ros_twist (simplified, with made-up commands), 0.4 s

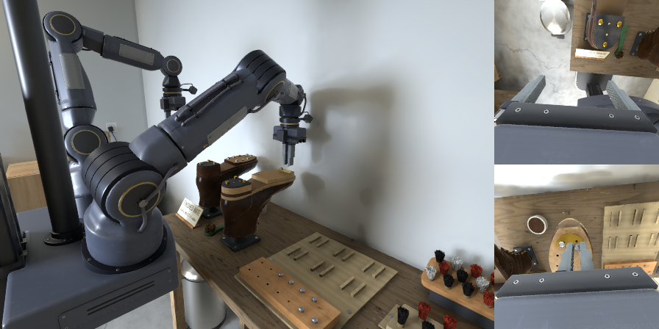R 620 -80 241, 0 0 -100, -1 -100 0, 10. L 364 258 340, 0 0 -100, 0 -100 0, 110. Base. Camera -43 -671 473, 61 75 -27, 78 -63 0

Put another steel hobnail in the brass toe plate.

right_twist: {linear: {x: 0.001, y: 0.000, z: -0.012}, angular: {x: 0.00, y: 0.00, z: 0.00}}
right_gripper: {position: 0.000}
left_twist: {linear: {x: 0.000, y: 0.000, z: 0.000}, angular: {x: 0.00, y: 0.00, z: 0.00}}
left_gripper: {position: 0.110}
cmd_vel: {linear: {x: 0.000, y: 0.000}, angular: {z: 0.000}}
